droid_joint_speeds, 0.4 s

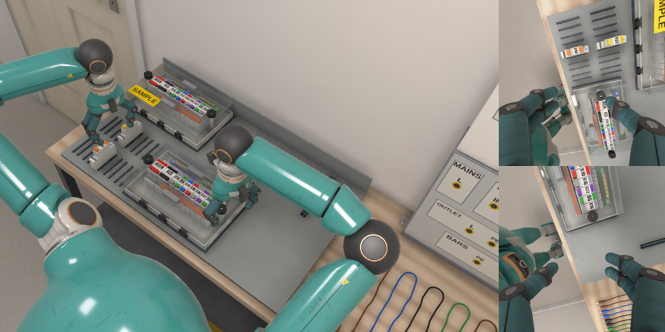R joints 144 43 -70 107 121 -95 110, 352 25 212, 1 0 -100, 98 -19 1, 69, tips 0 -44 145, 12 42 147, -12 42 146. L joints 81 129 -31 120 -53 97 17, 334 397 204, 0 0 -100, 98 -22 0, 69, tips 0 44 146, 12 -42 146, -12 -43 147. Torso joints 355. Base. Camera -75 -328 1126, 48 35 -80, 65 -76 6

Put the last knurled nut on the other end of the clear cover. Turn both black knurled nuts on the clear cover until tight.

[0.00, 0.00, 0.00, 0.00, 0.00, 0.00, 0.00, 0.45, 0.000, 0.000, 0.000, 0.000, 0.000, 0.000, 0.000, 0.000, 0.000, 0.05, 0.10, -0.06, -0.02, 0.04, 0.02, -0.10, 0.44, 0.000, 0.000, 0.000, 0.000, 0.000, 0.000, 0.000, 0.000, 0.000, 0.000, 0.000, 0.000, 0.000]
